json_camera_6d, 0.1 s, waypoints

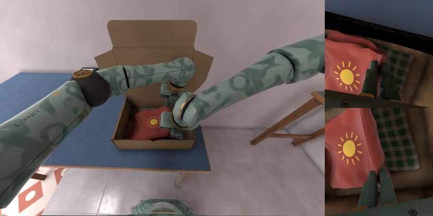R 30 83 459, -21 37 90, 98 15 16, 6. L 29 -13 546, -21 58 79, 98 13 16, 6. Base. Head 0 49. Camera 1293, 0 -66 -75
{"right": {"position": [0.030, 0.083, 0.459], "rotation": [0.070, -0.916, 0.394, 0.976, 0.145, 0.163], "gripper": 0.006}, "left": {"position": [0.029, -0.013, 0.546], "rotation": [0.014, -0.800, 0.599, 0.978, 0.135, 0.157], "gripper": 0.006}, "base": [0.000, 0.000, 0.000], "head": [0.001, 0.851]}

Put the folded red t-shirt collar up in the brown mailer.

{"right": {"position": [0.046, 0.096, 0.478], "rotation": [0.051, -0.918, 0.392, 0.987, 0.105, 0.118], "gripper": 0.005}, "left": {"position": [0.045, -0.002, 0.565], "rotation": [0.009, -0.805, 0.593, 0.989, 0.094, 0.113], "gripper": 0.005}, "base": [0.000, 0.000, 0.000], "head": [0.011, 0.850]}
